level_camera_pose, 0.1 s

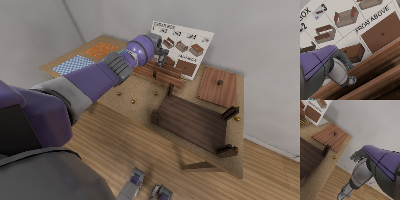R 442 271 44, 0 100 0, 48 0 88, 96, tips 15 -12 123, 21 106 124, 4 106 125, -13 107 122. L 81 435 627, 0 100 0, -49 0 -87, 23, tips 15 -28 125, 21 -66 125, 4 -66 125, -12 -67 122. Base. Head 29 54. Camera 517, 0 81 58, 100 0 0
R611568261500600500548500588096t500500500i500500500m500500500r500500500 L520609407500600500451500413023t500500500i500500500m500500500r500500500 B500500500 E500500

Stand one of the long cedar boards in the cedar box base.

L520609407500600500451500413014t500494500i500505500m500504500r500505500
